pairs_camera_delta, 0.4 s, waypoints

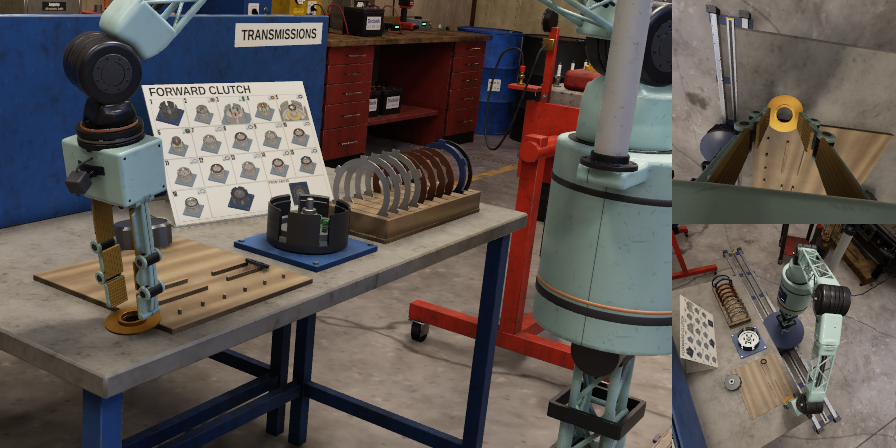R -299 103 1392, 3 92 40, -81 -22 55, 55. Camera 535, 8 -96 -27

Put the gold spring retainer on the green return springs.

position x=-1 y=+13 z=+4 rotation rx=-0.1 ry=+0.0 rz=+0.1
